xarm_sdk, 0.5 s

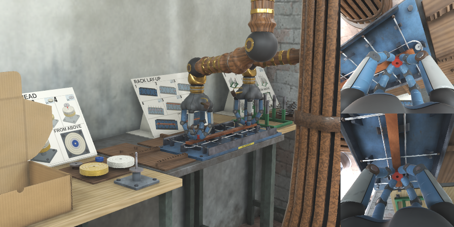R 522 -71 867, -1 0 -100, 84 -54 0, 24, tips 0 -22 178, 22 -5 177, 7 21 177, -20 7 177. L 404 291 867, 0 0 -100, -56 83 0, 24, tips 0 21 177, 22 0 177, 0 -22 178, -21 0 177. Base. Camera -1325 1398 1353, 85 -48 -19, -49 -87 0
right.set_servo_cartesian([521.6, -70.6, 866.6, -179.7, 0.3, 57.6])
right.set_gripper_position(102)
right.move_thumb(0.0, -22.2, 177.6)
right.move_index(21.6, -5.2, 177.3)
right.move_middle(6.5, 20.9, 176.7)
right.move_ring(-19.6, 6.7, 177.0)
left.set_servo_cartesian([403.8, 291.3, 867.0, 180.0, -0.1, -145.8])
left.set_gripper_position(102)
left.move_thumb(0.0, 21.5, 177.0)
left.move_index(21.7, 0.0, 177.2)
left.move_middle(0.0, -21.7, 177.7)
left.move_ring(-21.3, 0.2, 177.4)
base.move(0.0, 0.0, 0.0)

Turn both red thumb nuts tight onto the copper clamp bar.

right.set_servo_cartesian([522.5, -70.6, 867.8, -179.9, 0.2, 56.4])
right.set_gripper_position(36)
right.move_thumb(2.0, -4.3, 166.6)
right.move_index(-3.4, 13.7, 161.3)
right.move_middle(-14.3, -3.0, 160.8)
right.move_ring(3.4, -14.2, 162.0)
left.set_servo_cartesian([404.2, 291.0, 867.2, 180.0, -0.2, -145.8])
left.set_gripper_position(38)
left.move_thumb(-2.0, 5.0, 167.9)
left.move_index(-2.8, 14.6, 161.1)
left.move_middle(13.6, 4.2, 161.6)
left.move_ring(2.9, -14.2, 162.3)
base.move(-0.1, 0.0, 0.0)
